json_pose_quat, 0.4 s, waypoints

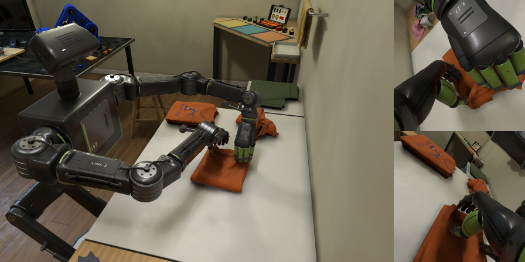R 454 234 53, 1 19 -98, 7 98 19, 50, tips 15 14 124, 21 79 126, 4 79 125, -13 80 121, -27 82 110. L 563 224 53, 0 17 -99, 6 98 17, 50, tips 15 -14 124, 21 -79 126, 4 -79 126, -13 -80 121, -27 -82 110. Base. Camera 649 -694 776, -23 80 -56, 96 27 -2
{"right": {"position": [0.454, 0.234, 0.053], "rotation": [0.002, 0.036, 0.995, 0.093], "gripper": 0.050, "thumb": [0.015, 0.014, 0.124], "index": [0.021, 0.079, 0.126], "middle": [0.004, 0.079, 0.125], "ring": [-0.013, 0.080, 0.121], "little": [-0.027, 0.082, 0.110]}, "left": {"position": [0.563, 0.224, 0.053], "rotation": [0.001, -0.033, -0.996, -0.086], "gripper": 0.050, "thumb": [0.015, -0.014, 0.124], "index": [0.021, -0.079, 0.126], "middle": [0.004, -0.079, 0.126], "ring": [-0.013, -0.080, 0.121], "little": [-0.027, -0.082, 0.110]}, "base": [0.000, 0.000, 0.000]}

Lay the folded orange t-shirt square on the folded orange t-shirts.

{"right": {"position": [0.454, 0.231, 0.058], "rotation": [0.004, 0.036, 0.993, 0.111], "gripper": 0.051, "ring": [-0.013, 0.079, 0.121], "little": [-0.027, 0.082, 0.109]}, "left": {"position": [0.564, 0.221, 0.058], "rotation": [0.001, -0.032, -0.995, -0.099], "gripper": 0.051}}
